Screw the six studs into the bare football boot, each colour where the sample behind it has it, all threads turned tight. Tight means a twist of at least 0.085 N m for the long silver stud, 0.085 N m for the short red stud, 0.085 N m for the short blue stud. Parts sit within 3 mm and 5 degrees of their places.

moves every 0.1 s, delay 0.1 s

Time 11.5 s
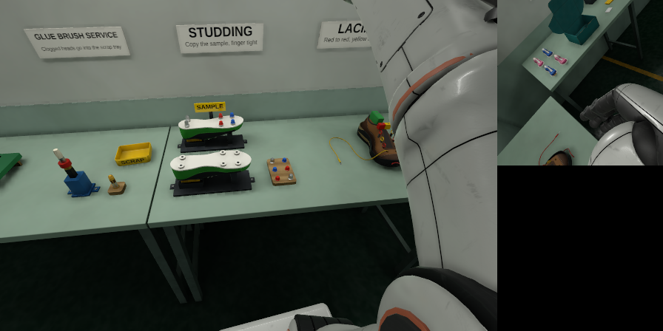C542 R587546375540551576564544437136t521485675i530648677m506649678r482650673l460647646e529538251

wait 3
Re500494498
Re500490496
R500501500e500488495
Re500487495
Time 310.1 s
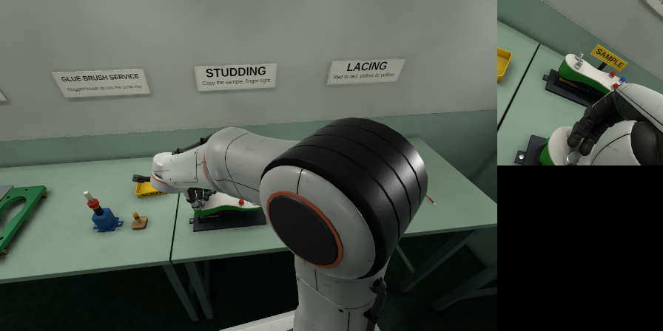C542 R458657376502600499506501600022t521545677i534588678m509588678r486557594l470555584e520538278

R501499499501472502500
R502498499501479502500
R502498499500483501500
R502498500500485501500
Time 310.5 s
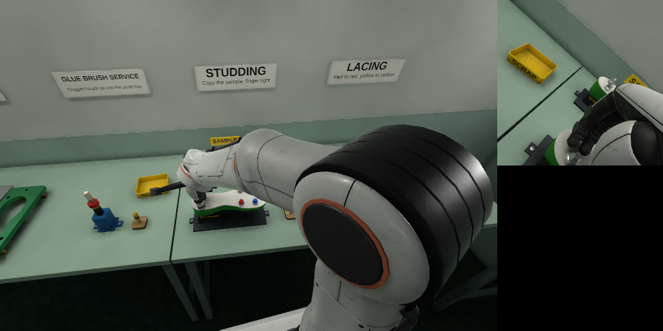C542 R458657376501600500468501595022t521545677i534588678m509588678r486557594l470555584e524537275

R501499501500486501500
R501499501500487501500
R501499500500488501500
R501499500500488500500
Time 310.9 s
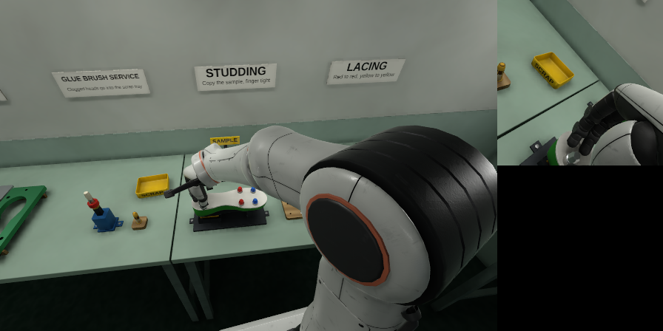C542 R458657376501600500448501586022t521545677i534588678m509588678r486557594l470555584e525538276

R501500500500487500500
R501500499500486501500
R501499499500485501500
R501499500500483500500
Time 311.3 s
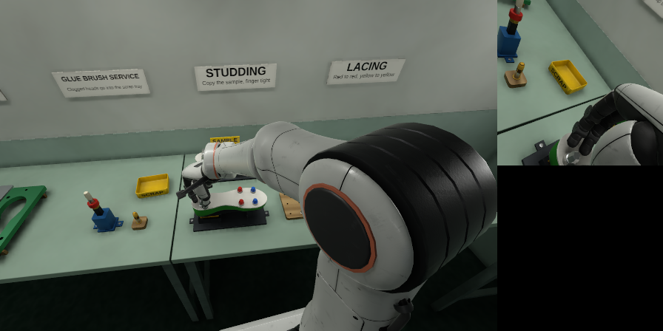C542 R458657376500600500432500573022t521545677i534588678m509588678r486557594l470555584e524538278

R501499500500481500500
R501499500499477501500
R501499500499473501500
R501500500500469500500
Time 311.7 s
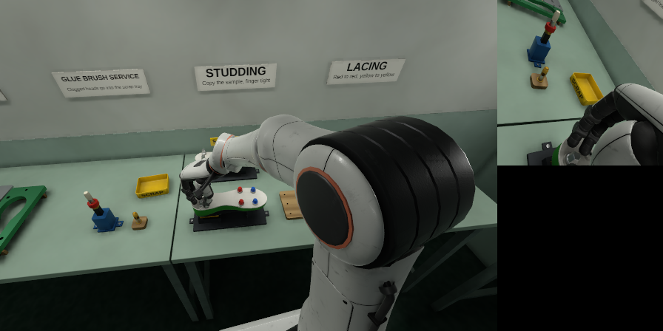C542 R458657376500600500413500548022t521545677i534588678m509588678r486557594l470555584e523539285

R502500500500462500500
R502500500499456500500t500502500i500497500m500498500
R502500500498452500500t500505500i500493500m500495500
R502501500498451499500m500495500
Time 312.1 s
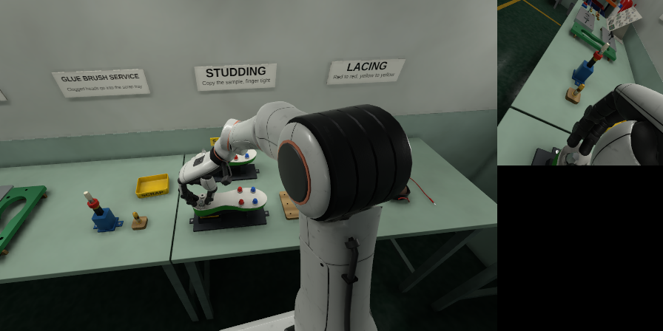C542 R458657376500600501400500491020t521546677i534587679m509587678r486557594l470555584e519544300

R502501500498460499500t500505500i499493499m500495500
R501500500498471499500t500504500i499493500m500495500
R502500499499484499500t500501500i500496500m500495500
R502500499499495499500t500499500i500500499m500494500
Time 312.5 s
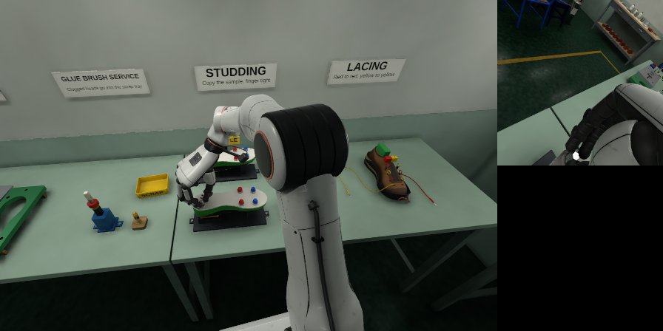C542 R458657376499600501419500441008t521550677i534579679m509580678r486557594l470555584e514551311

Ri500501499m500494500
Rt500503499i499496499m500499499
Rt500508498i499494499m500498498r499500497l500500499
R502500499500508500500t501511497i499492498m499497497r500500496l500500496
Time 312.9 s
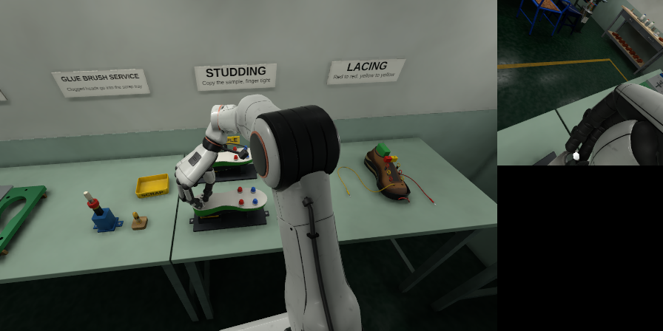C542 R458657376500600500420500440006t521550677i534578678m509577678r486557594l470555584e514551312

R502500499500520500500t501508498i499494498r500500496l501501496
R501499499500534500500t501508498r500500496l501501496
R501499498501546500500t502509497r500500496l501501496
R501499498501549500500t502510497i498494498m500497498r500500496
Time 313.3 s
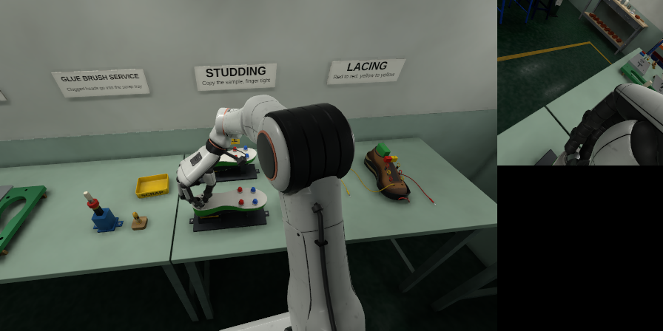C542 R458657376501600499404500473003t520552676i534576678m508577677r486557589l470557579e519545301

R501499498502547500500t503511497m500496499r500501496l500501497
R501499499502542501500r500501496l500501497
R501499498502534501500m500497499r499501496l500501497
R501499498502529500500
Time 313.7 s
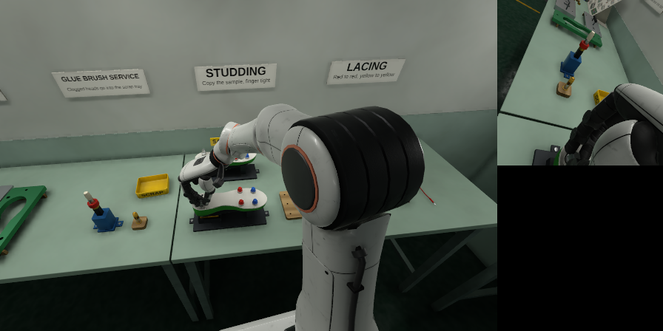C542 R458657376500600498408501539003t520552676i534577678m508576678r486558584l470558575e523539286

R501499498502525499500i498493497r499501497l500501498
R501499499501521500500
R501500499501518500500
R500499499501516499500r500502499l500501499
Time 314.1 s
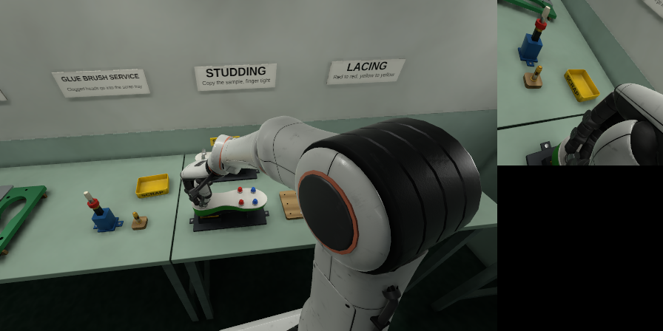C542 R458657376500600499427500569003t521553676i534577678m508577677r486558580l469559573e524538279

R500499499501514499500
R500499499501513500500
R501499499500513500500t503510497i498492498r500502499
R501499499500513500500
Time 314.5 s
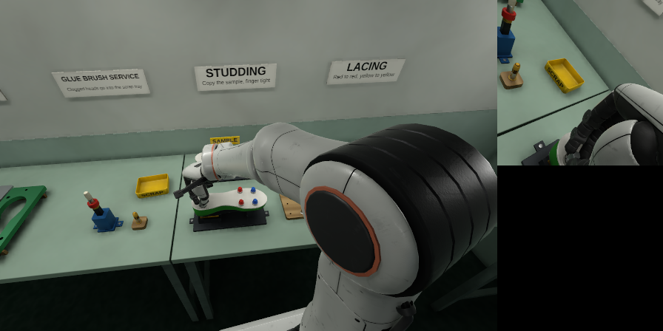C542 R458657376500600500444500583003t520553676i534577678m508577677r486560580l469560572e525538276

R500499500500513500500
R500500499500513500500
R501500499500514500500
R501500499500516499500
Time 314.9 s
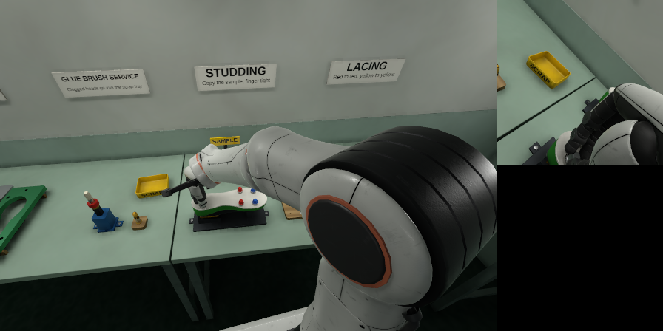C542 R458657376499600499461500592003t520553676i534576679m508577677r486561579l469560572e524537275

R500500500500518499500
R500500500500522499500
R501500500500529499500
R501500500500533500500
